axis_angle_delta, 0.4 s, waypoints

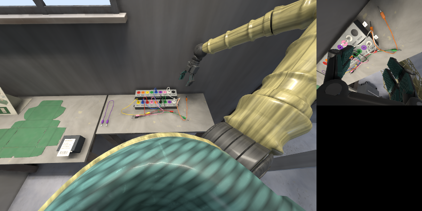R 560 -546 267, -1 32 -95, -100 -5 -1, 80. Base. Head -30 54. Camera 113 -39 836, 50 -29 -81, -51 -86 0

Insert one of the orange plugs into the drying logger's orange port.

position: -0.5 -2.7 -2.5; rotation: 0.33 -0.04 -0.94 26.0
base: 0.0 0.0 0.0
head: 0.2 -0.1
